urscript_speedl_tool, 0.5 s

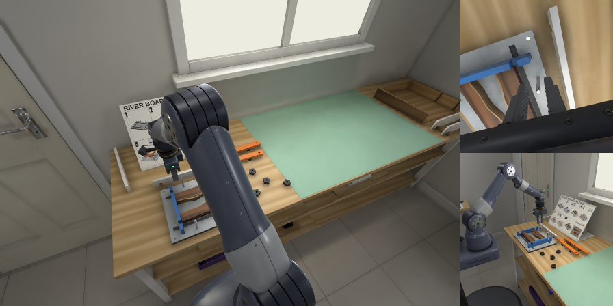R -216 642 519, 0 100 -1, -38 1 93, 26. Base. Camera 1524, 0 71 71, 100 0 0

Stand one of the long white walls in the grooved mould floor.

speedl(in_tool([0.072, 0.097, 0.067, 0.00, 0.01, 0.02]), a=5)
rq_move(195)
set_base([0.000, 0.000, 0.000])
